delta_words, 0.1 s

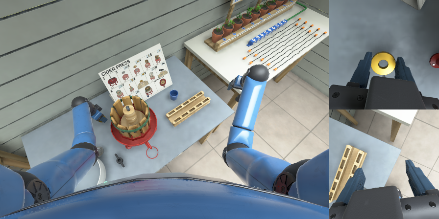R 383 681 491, 13 93 35, 94 0 -33, 80. L -388 894 432, 10 98 14, 78 1 -62, 46. Base. Camera 949, 0 88 48, 100 0 0

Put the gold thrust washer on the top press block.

R right 1 L right 26 up 43 away 17 tipaway 1 tipright 1 close 10 B500500500
